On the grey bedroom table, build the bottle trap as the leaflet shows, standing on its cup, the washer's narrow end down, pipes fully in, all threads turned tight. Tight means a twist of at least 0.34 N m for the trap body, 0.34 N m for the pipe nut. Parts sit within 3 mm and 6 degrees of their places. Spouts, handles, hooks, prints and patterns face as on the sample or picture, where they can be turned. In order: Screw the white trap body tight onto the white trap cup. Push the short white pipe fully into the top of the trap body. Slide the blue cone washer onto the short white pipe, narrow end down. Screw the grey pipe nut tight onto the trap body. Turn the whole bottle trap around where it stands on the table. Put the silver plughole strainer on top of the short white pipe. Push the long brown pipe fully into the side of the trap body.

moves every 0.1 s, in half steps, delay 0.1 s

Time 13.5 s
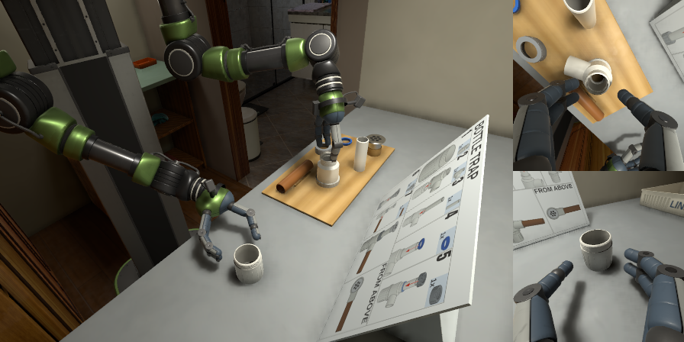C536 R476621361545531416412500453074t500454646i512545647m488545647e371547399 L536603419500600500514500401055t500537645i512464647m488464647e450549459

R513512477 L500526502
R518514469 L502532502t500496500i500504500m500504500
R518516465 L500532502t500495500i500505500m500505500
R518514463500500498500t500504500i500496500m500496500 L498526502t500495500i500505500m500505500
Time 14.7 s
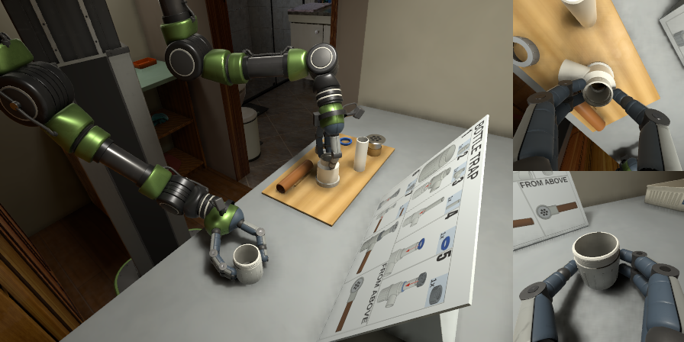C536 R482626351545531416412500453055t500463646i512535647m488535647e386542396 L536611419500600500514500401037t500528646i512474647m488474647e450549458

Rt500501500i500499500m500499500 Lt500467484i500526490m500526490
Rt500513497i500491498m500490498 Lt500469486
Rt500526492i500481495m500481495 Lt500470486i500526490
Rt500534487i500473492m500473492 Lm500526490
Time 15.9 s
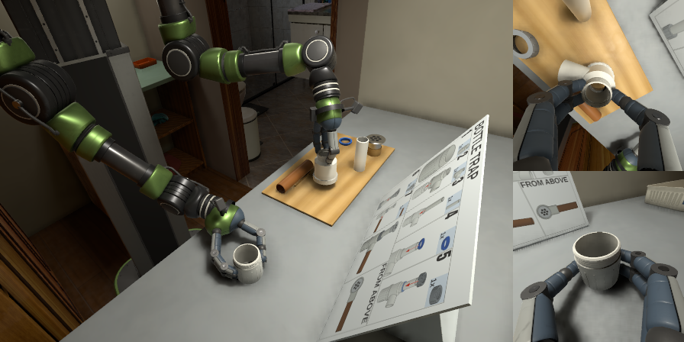C536 R482626351545530416412500453049t500467644i512534646m488534646e388542396 L533604414500600500514500401032t500524644i512475646m488475646e448549459

L419472400
L415476396
L413480394
L415482394
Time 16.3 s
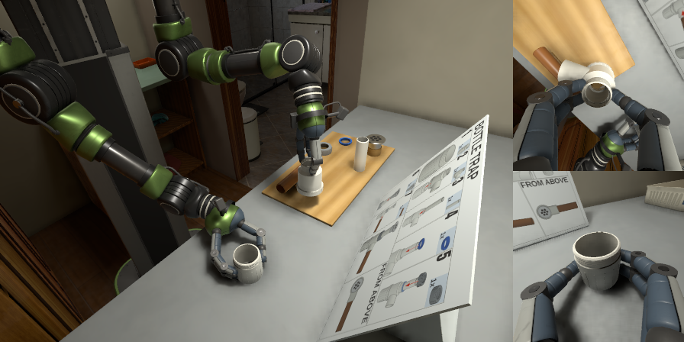C536 R482626351545530416412500453049t500467644i512534646m488534646e388542396 L519600397500600501514501401032t500524644i512475646m488475646e444549460

L415482394
L415482394498498502500
L415480394
L415480394
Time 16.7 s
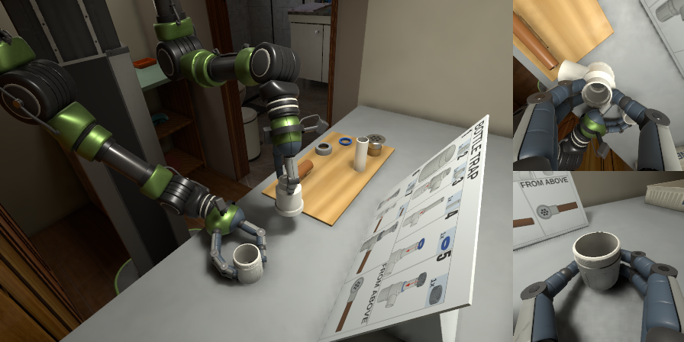C536 R482626351545530416412500453049t500467644i512534646m488534646e388542396 L503597377500600501515501401032t500524644i512475646m488475646e445549459

L415482394
L417482396
L423486404
L432490416
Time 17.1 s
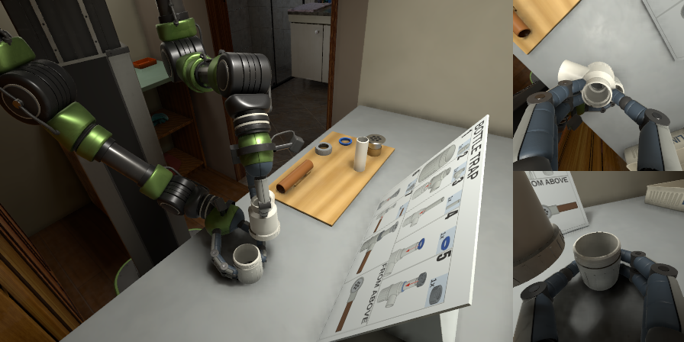C536 R482626351545530416412500453049t500467644i512534646m488534646e388542396 L491594360500600501515501401032t500524644i512475646m488475646e448549454

L451500441
L468508464
L485508485
L494504496500500500500
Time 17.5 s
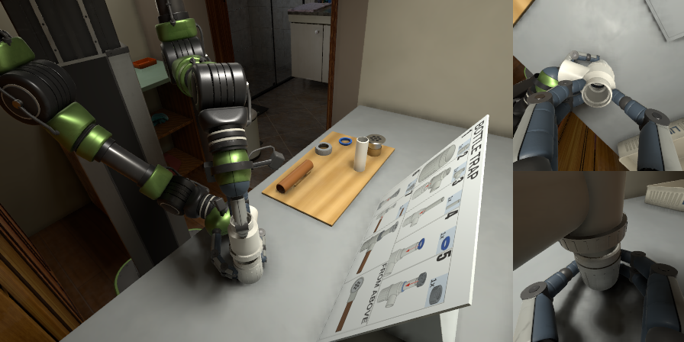C536 R482626351545530416412500453049t500467644i512534646m488534646e388542396 L483594350500600500515500401032t500524644i512475646m488475646e449548448

L498500500
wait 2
L498504500502500498500
L498512498
L498516498504500498500
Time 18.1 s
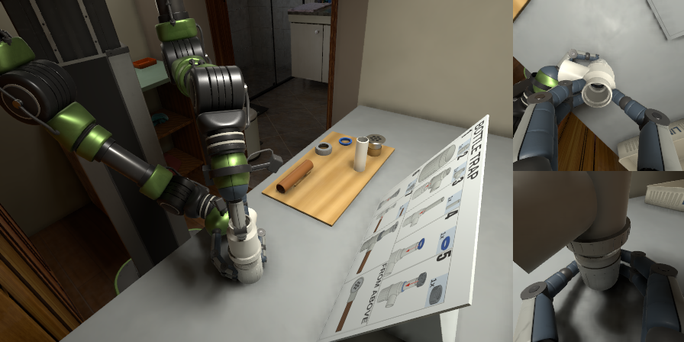C536 R482626351545530416412500453049t500467644i512534646m488534646e388542396 L482595350500600501515501401032t500524644i512475646m488475646e449548447

L500514498
L500512500
L498510500
hold
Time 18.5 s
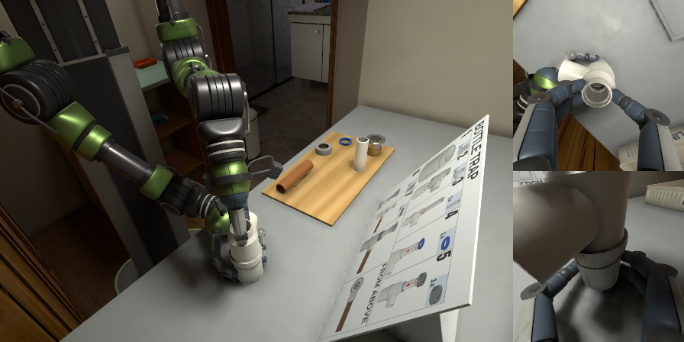C536 R482626351545530416412500453049t500467644i512534646m488534646e388542396 L482598350500600503515502401032t500524644i512475646m488475646e449548446

hold
Lt500471488i500527490
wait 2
L498502502500546500500t500476491i500522492m500522492
L498502502500592500500t500480493i500519494m500519494
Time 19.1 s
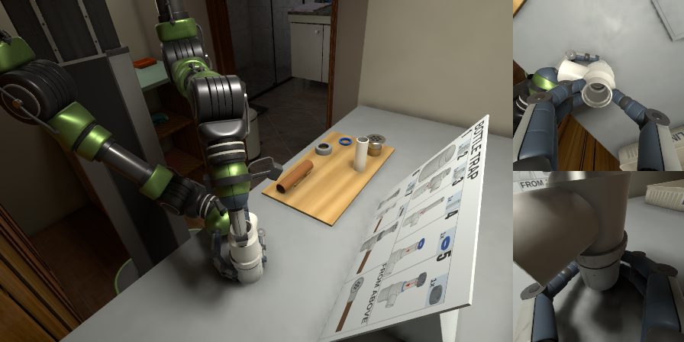C536 R482626351545530416412500453049t500467644i512534646m488534646e388542396 L482599350500600503514503401032t500524644i512475646m488475646e449548446

L498502502500628500500t500483495i500516495m500516495
L498502502498638500500t500485496i500515496m500514496
L498502500498642502500t500486496i500514496m500513496
L498502502498642502500t500487497i500513497m500512497
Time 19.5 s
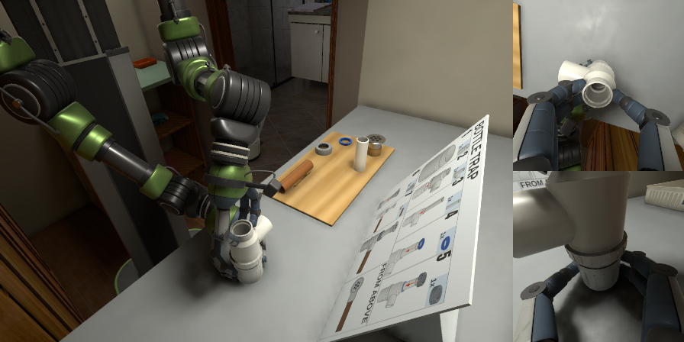C536 R482626351545530416412500453049t500467644i512534646m488534646e388542396 L482599350503600502447503415033t500525645i512475646m488475646e452547443

R496502500500500500500 L498502502500642502500t500488497i500512497
L496502500500626502500t500491498i500509498m500509498
L498502500500550502500t500497499i500503499m500503499
L498500500502460502500t500501500i500499500m500499500
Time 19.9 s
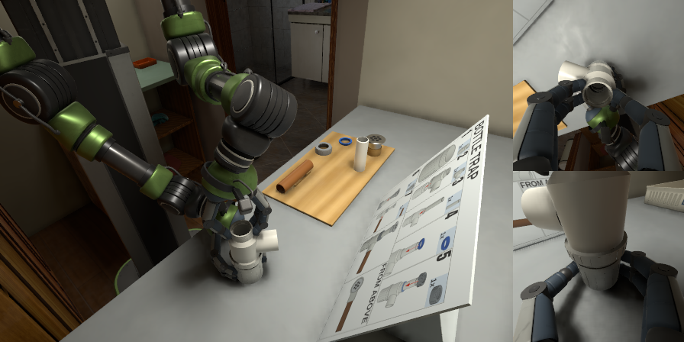C536 R482626351545530416412500453049t500467644i512534646m488534646e388542396 L482599350502600499403502478034t500526645i512475647m488475646e458544432

L498500500502394502500t500502500i500498500m500498500
L498500500500366502500t500502500i500497500m500497500
L498500500498360502500t500502500m500498500
L498498502496358502500i500498500
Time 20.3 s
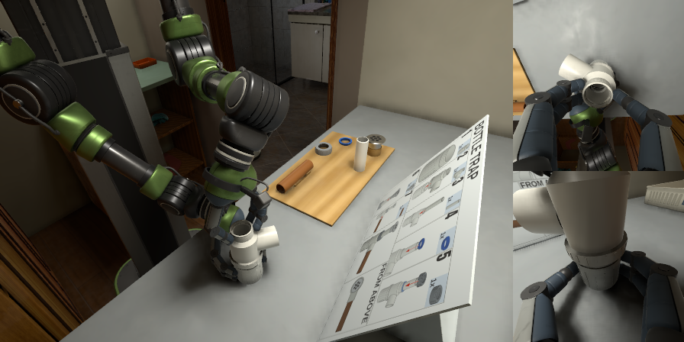C536 R482626351545530416412500453049t500467644i512534646m488534646e388542396 L482599350501600502429502429039t500529645i512472647m488472646e456545437

L500496500496360500500
Rt500531490 L500496500496376500500t500497500i500504500m500504500
L498498498496454500500t500501500i500505500m500505500
L496498500498542500500
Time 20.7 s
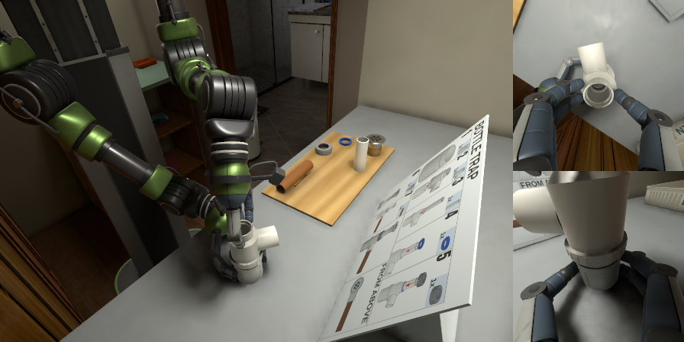C536 R482626351545530416412500453049t500467644i512534646m488534646e388542396 L482599350500600501500501400039t500529645i512473647m488473646e450548446

L498500500500608500500i500501500m500505500
L498498500500634500500m500499500
L498498498498640502500t500495499i500504499m500502499
L498498498498642502500t500490498i500507498m500505498
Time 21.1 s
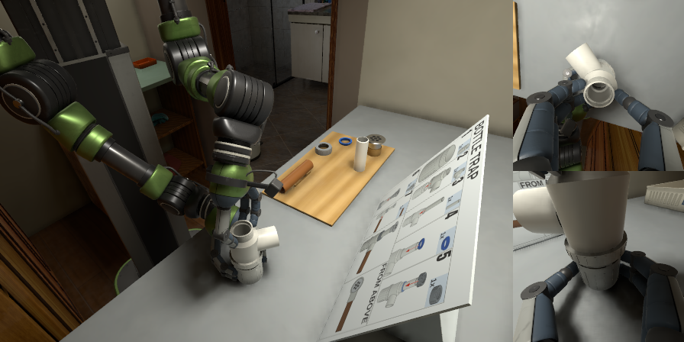C536 R482626351545530416412500453049t500467645i512534646m488534646e388542396 L482599350501600501446501416039t500531645i512474647m488476647e452547443

L498498498498642502500t500488497i500510497m500509497
L496496500500626502500t500492498i500507498m500506498
L496496500500550502500t500499500i500502500m500502500
L496496500500460502500t500502500i500499500m500499500
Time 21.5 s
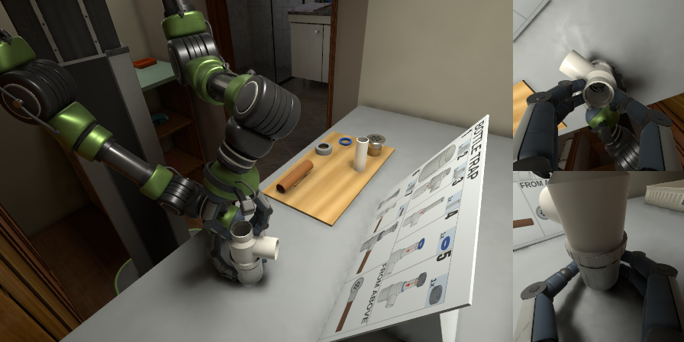C536 R482626351545530416412500453049t500467645i512534646m488534646e388542396 L482599350501600500402501479035t500527645i512475646m488476646e459543431

L498498500500394502500t500504500i500497500m500497500
L498498502500368502500t500503500i500498500
L498498502500362500500
L498498502500360500500t500499500
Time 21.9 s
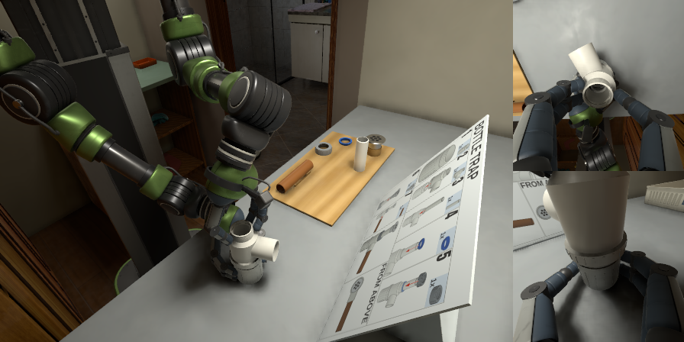C536 R482626351545530416412500453049t500467645i512534646m488534646e388542396 L482599350500600501429500429041t500531645i512473646m488473646e456545438

L498498500498362500500i500498500m500498500
L498498498496374500500t500498501i500503500m500502501
L496498498498448498500t500496501i500505500m500504501
L496498500498536498500i500505500
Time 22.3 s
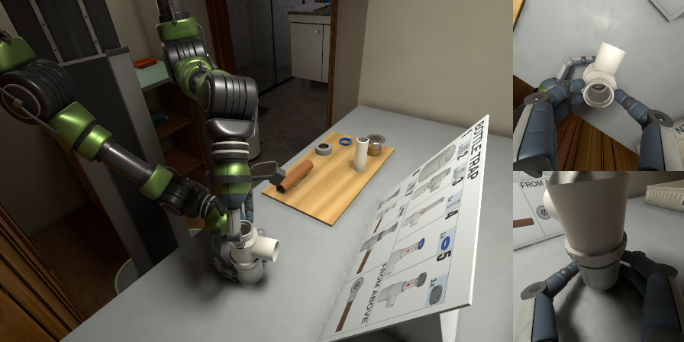C536 R482626351545530416412500453049t500467645i512534646m488534646e388542396 L482599350500600500503500400038t500529645i512474647m488474647e450548447

L498500500500606500500t500501500i500499500m500505500
L498500500500634500500t500497499i500503499m500503499
L498500500500640502500t500491497i500506498m500505498
L498498500498640502500t500486496i500510497m500506497
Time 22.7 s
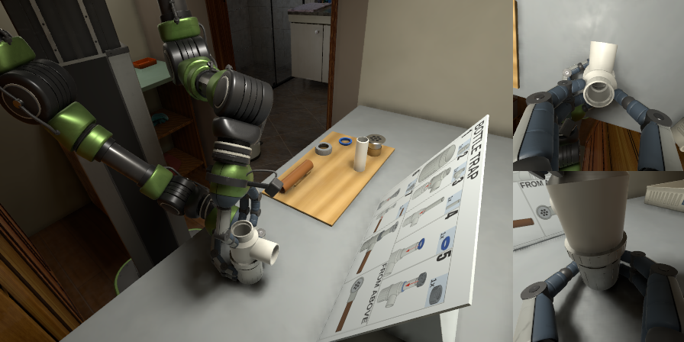C536 R482626351545530416412500453049t500467645i512534646m488534646e388542396 L482599350501600501448501415037t500529645i512474647m488477647e452547443

L498498500500640502500m500507498
L498496500500632502500t500491498i500509498m500506499
L498496498500558502500t500497500i500503500m500503500
L498498498500468502500t500501500i500499500m500499500
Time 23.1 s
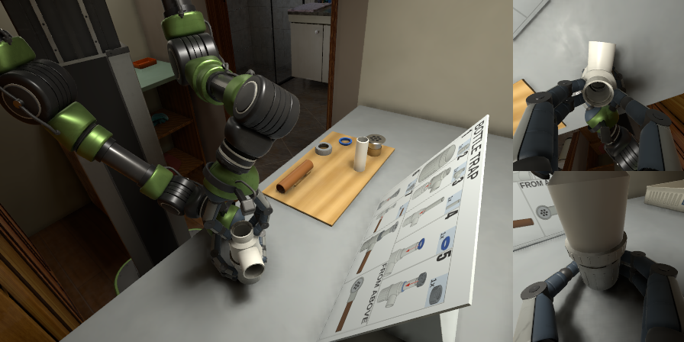C536 R482626351545530416412500453049t500467645i512534646m488534646e388542396 L482599350501600500403501478035t500527645i512474646m488476646e459544432

L498498500500396502500t500503500i500498500m500498500
L498498502500368502500t500503500i500498500m500498500
L498498502500362502500i500498500
L498500502500362500500
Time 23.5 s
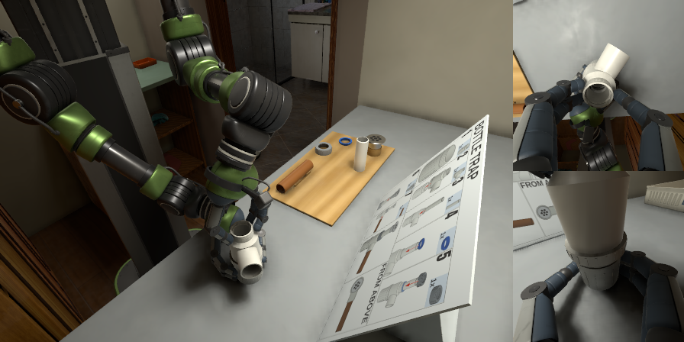C536 R482626351545530416412500453049t500467645i512534646m488534646e388542396 L482599350500600501428500430040t500530645i512472647m488473647e456545437

L498500500498364498500t500499500m500497500
L496498500498370498500t500498500i500503500m500503500
L496498500496438498500t500496500i500505500m500505500
L496498500498524500500t500496500i500505500m500505500
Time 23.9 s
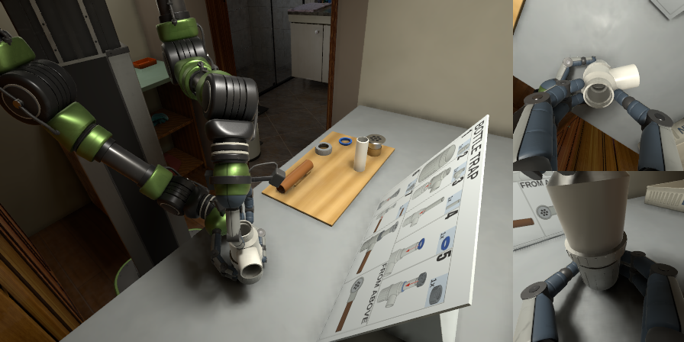C536 R482626351545530416412500453049t500467645i512534646m488534646e388542396 L482599350500600501499501400039t500529645i512473647m488473647e450548446

L498500500500596500500t500501500i500505500m500505500
L498498500500628500500t500497499i500503499m500502499
L498498500500638502500t500492498i500505498m500505498
L498498498498640502500t500487496i500508497m500507497
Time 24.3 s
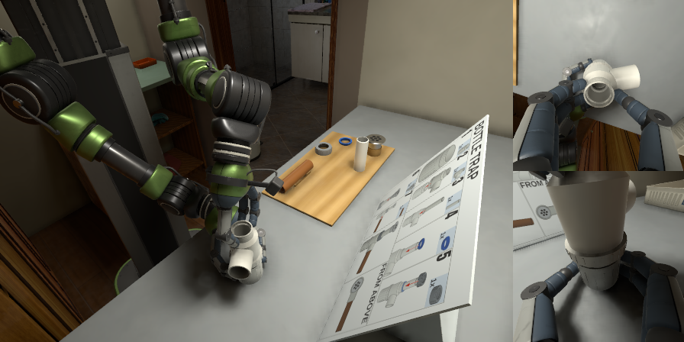C536 R482626351545530416412500453049t500467645i512534646m488534646e388542396 L482599350501600501452501413036t500529645i512475647m488476647e452547444

L498498500500642502500t500488497m500508498
L498498500500638502500i500508498
L496496500500576502500t500496499i500504499m500504499
L496496500500484502500t500501500i500499500m500499500
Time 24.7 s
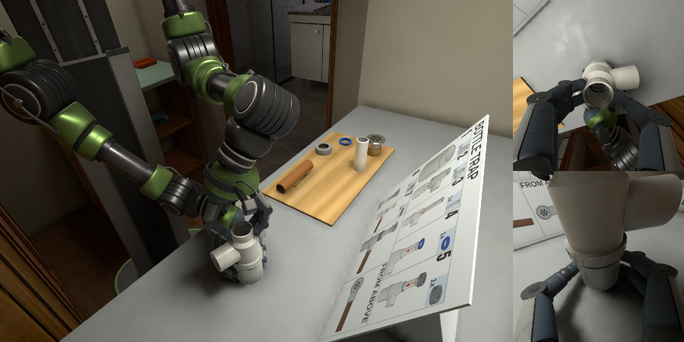C536 R482626351545530416412500453049t500467645i512534646m488534646e388542396 L482599350501600499402500480035t500527645i512475646m488476646e460543431

L498498500500408502500t500503500i500498500m500498500
L498498502500372500500t500503500i500498500m500498500
L498498502500362500500i500498500
L498498502500360500500
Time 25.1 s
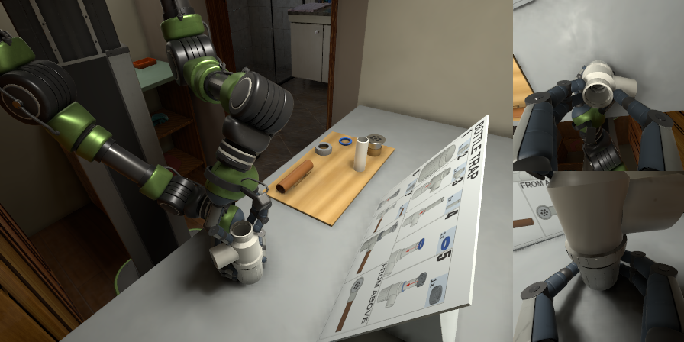C536 R482626351545530416412500453049t500467645i512534646m488534646e388542396 L482599350500600500425501434040t500530645i512473646m488473647e457545437

L498498500498360500500t500499500
L498500500498364500500t500501501i500501500
L496498500496422500500t500496501i500505500m500505500
L496498500498508500500
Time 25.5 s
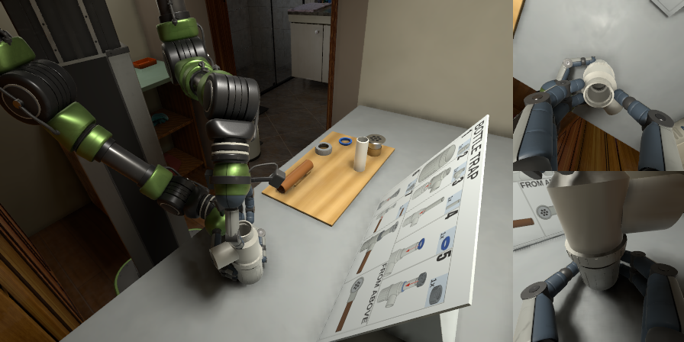C536 R482626351545530416412500453049t500467645i512534646m488534646e388542396 L483599350500600501497501400041t500530645i512472646m488473646e450548446

L498498500500584500500t500495500i500505500
L498500500500624500500t500498500i500501500m500501500
L498500500498636500500t500493498i500505499m500503499
L498500500498640502500t500489497i500508498m500507498
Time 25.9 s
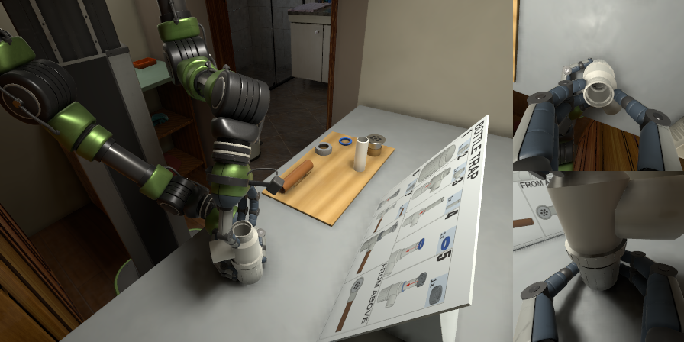C536 R482626351545530416412500453049t500467645i512534646m488534646e388542396 L482599350500600501455501411036t500528646i512474647m488476647e452547444

L498500500500642502500t500488496i500510497m500509497
L498498500500642502500t500488496i500511497m500510497
L498498500500592502500t500494499i500505499m500505499
L498498500500502502500t500501500i500499500m500500501
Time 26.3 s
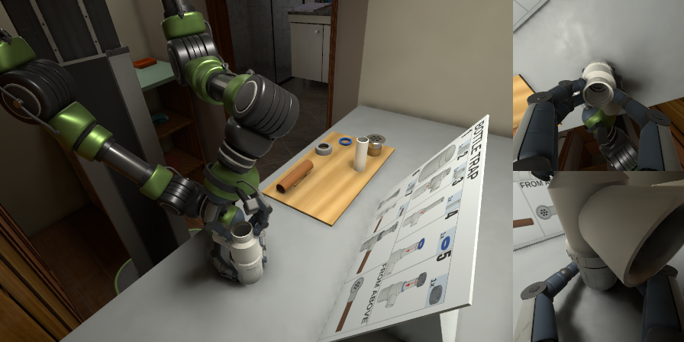C536 R482626351545530416412500453049t500467645i512534646m488534646e388542396 L482599350501600499404500473034t500527645i512475647m488476646e458544433

L496498500502420500500t500502500i500498500m500498500
L496498502502376500500t500503500i500497500m500497500
L498498502500364500500t500503500i500497500
L498498502498360500500m500499500
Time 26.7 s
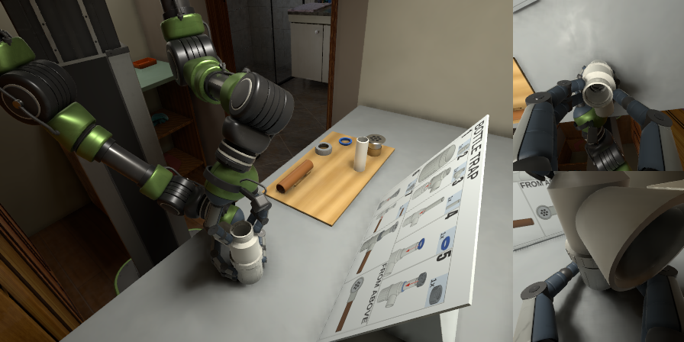C536 R482626351545530416412500453049t500467645i512534646m488534646e388542396 L482599350500600501422501437040t500529645i512473647m488473647e457545436

L498498500498360500500t500496500i500505500m500505500
L498498500498362500500i500505500
L498498498498386500500i500505500m500506500
L498498498496428498500t500500501i500501500m500501500
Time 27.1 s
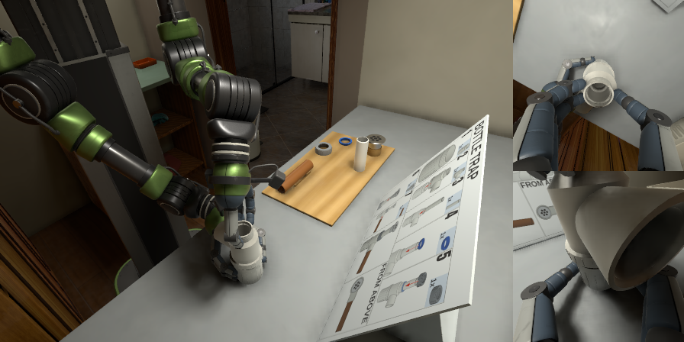C536 R482626351545530416412500453049t500467645i512534646m488534646e388542396 L483599350500600501494501400037t500528645i512475647m488475647e451548446

Rt500531490i500472491m500471491 Lt500496499i500503499m500505499
Lt500491497i500507498m500508497
Lt500487496i500509497m500511496
Lt500489497
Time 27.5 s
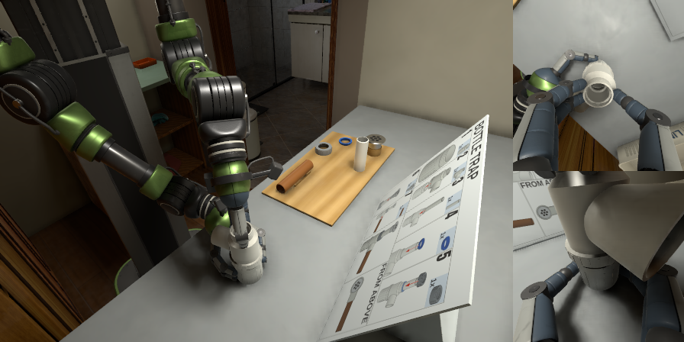C536 R482626351545530416412500453049t500467645i512533646m488534646e388542396 L483599350500600500515499401035t500527645i512475647m488475647e449548448

L498498502500520500500t500489497i500510497m500512497
L498500502502562500500
L498500502502602500500m500511497
L500500500500628500500
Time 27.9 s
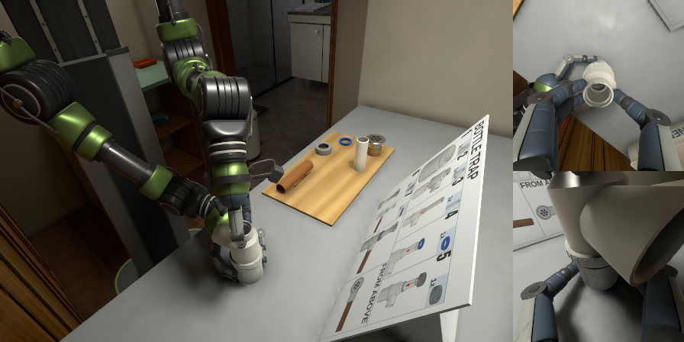C536 R482626351545530416412500453049t500467645i512533646m488533646e388542396 L482599350501600500496501400034t500527645i512476646m488476647e449548448

L500498500500636502500
L500498498500640502500
L500498498500640502500
L498498498500640502500
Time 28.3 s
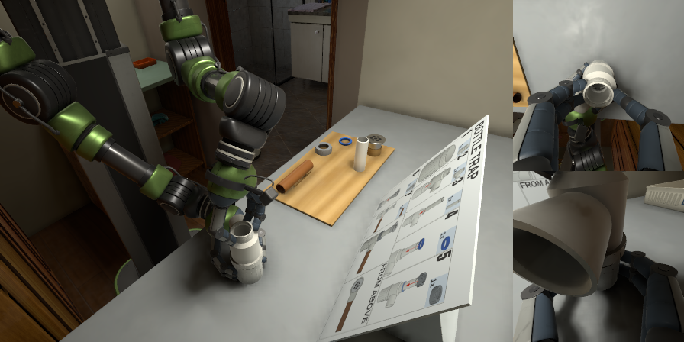C536 R482626351545530416412500453049t500467645i512533646m488533646e388542396 L483599350501600501425501434034t500527645i512476646m488476647e455546440

L498498498500606502500t500493499i500506499m500506499
L498498498500520500500t500499500i500501500m500501500
L498498500500434500500t500501500i500499500m500499500
L498498502500380500500t500503500i500498500m500498500
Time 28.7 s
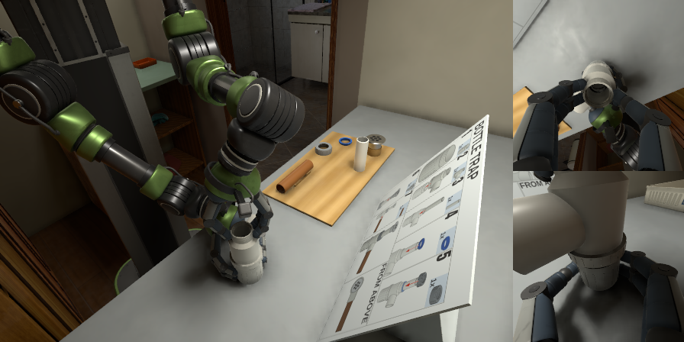C536 R482626351545530416412501453049t500467645i512533646m488533646e388542396 L483599350500600500404500474036t500528645i512475647m488475647e460543430

L498498502500364500500i500497500m500498500
L498498500500360500500
L498500500498360498500t500500499
L496498498498362498500t500499500
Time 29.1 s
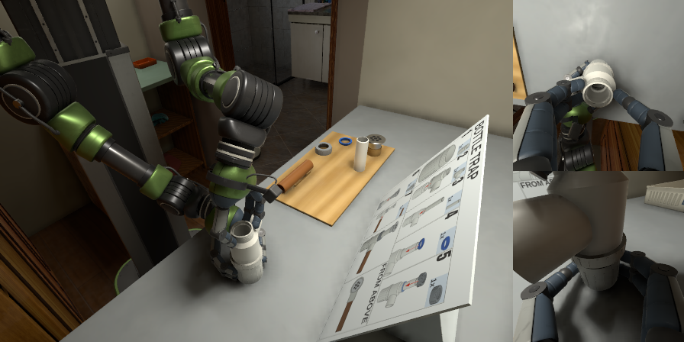C536 R482626351545530416412500453049t500467645i512533646m488533646e388542396 L483599350499600501451501413041t500530645i512472647m488472647e454546441

L498498498496392498500t500496500i500505500m500506499
L498498498498472498500
L498500500498556500500t500496501i500501500m500502500
L498500500500612500500t500499500i500501499m500502499
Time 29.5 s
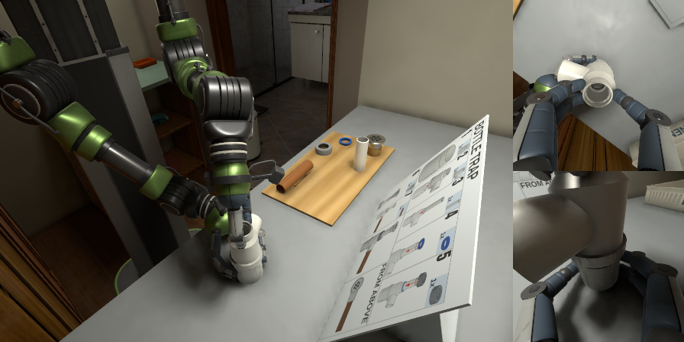C536 R482626351545530416412501453049t500467645i512533646m488533646e388542396 L482599350500600500497500400037t500528645i512474647m488474647e450548447

L498500498498634500500t500495499i500505499m500504499
L498498498498640500500t500491497i500510498m500508498
L498498498498642502500t500489496i500511497m500509497
L498498500500642502500m500509498
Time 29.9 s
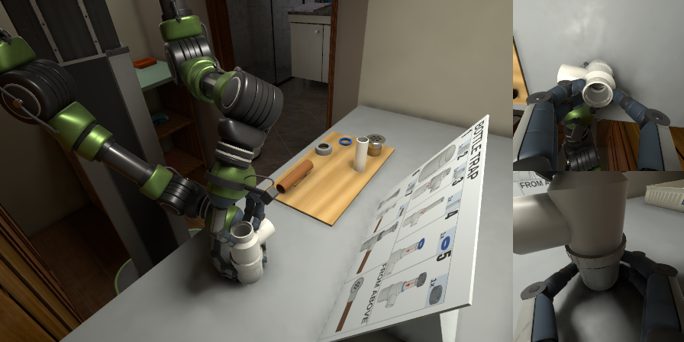C536 R482626351545530416412500453049t500467645i512533646m488533646e388542396 L482599350501600500422501437034t500526645i512474647m488475646e456545437

L498498500500622502500t500492498i500508498m500507498
L496496500500542502500t500498500i500502500m500502500
L496496498500454502500t500501500i500499500m500499500
L498498500500390500500t500502500i500497500m500497500
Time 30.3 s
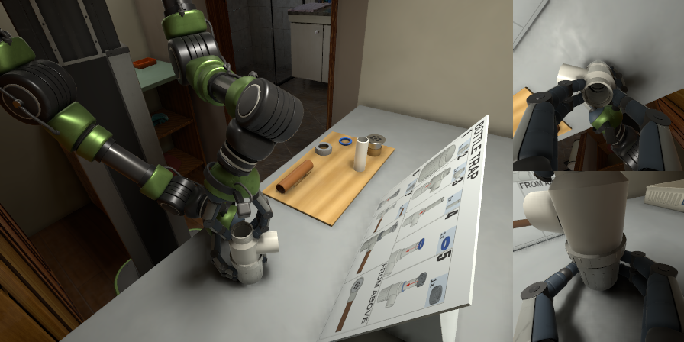C536 R482626351545530416411501453049t500467645i512533646m488533646e388542396 L482599350500600500403500476036t500527645i512474647m488474647e460543430

L498498502500366500500t500503500i500496500m500497500
L498500502500360500500i500497500m500499500
L498498502498360500500
L498498500498362500500
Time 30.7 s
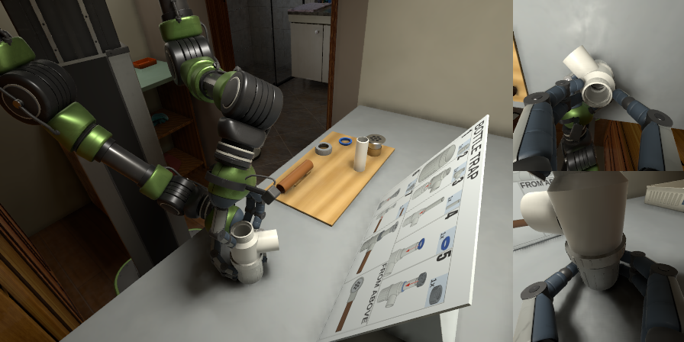C536 R482626351545530416412500453049t500467645i512533646m488533646e388542396 L483599350500600501448501415041t500529645i512471647m488471647e454546440

L498498500498380500500t500497501i500504500m500504500
L496498498498456500500t500496501i500505500m500505500
L496500500498540500500t500496500i500505500m500505500
L498500500500606500500i500500499m500501500
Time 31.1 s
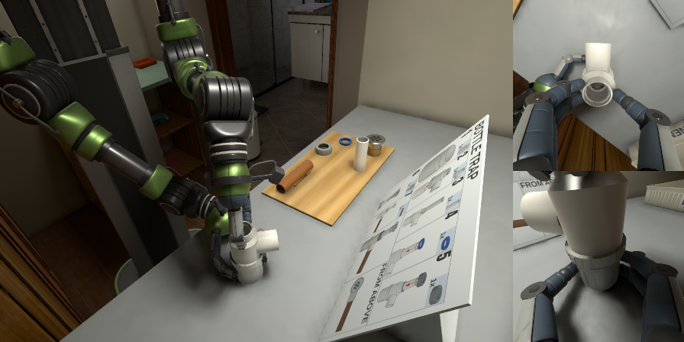C536 R482626351545530416412500453049t500467645i512533646m488533646e388542396 L482599350500600500499500400037t500527646i512473647m488473647e450548447

L498500500498632500500t500496499i500504499m500503499
L498498498498640500500t500491497i500508498m500506498
L498498500498642502500t500488496i500511497m500509497
L498498500500642502500i500510498
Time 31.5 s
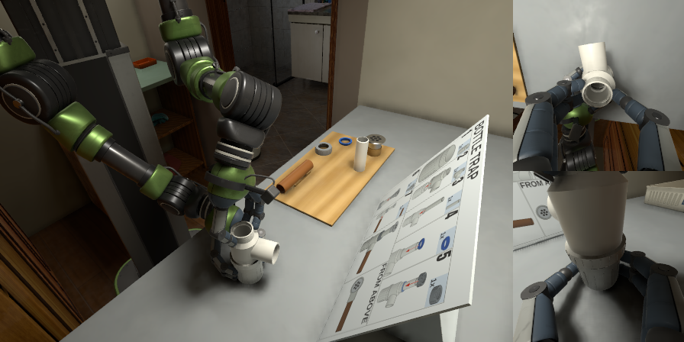C536 R482626351545530416412500453049t500467645i512533646m488533646e388542396 L482599350501600500432501427035t500526645i512473646m488474646e454546441

L498498500500632502500t500491497i500508498m500507498
L498496500500558502500t500497500i500503500m500503500
L498496498500468502500t500501500i500499500m500499500
L498498500500398502500t500502500i500498500m500498500
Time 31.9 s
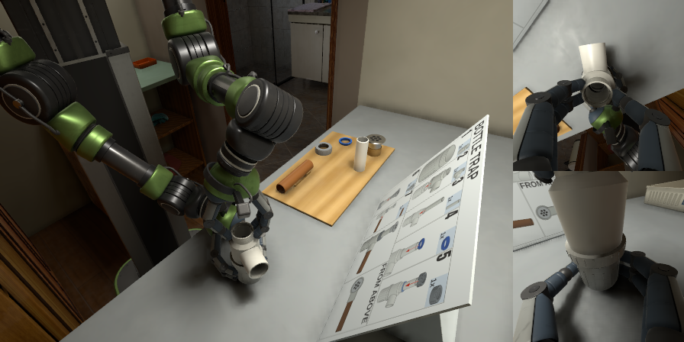C536 R482626351545530416412501453049t500467645i512533646m488533646e388542396 L482599350500600500403500477035t500526645i512473647m488474646e460543430

L498498500500370500500t500503500i500497500m500497500
L498498502500362500500i500497500
L496498502500360500500i500499500
L496500500498362500500
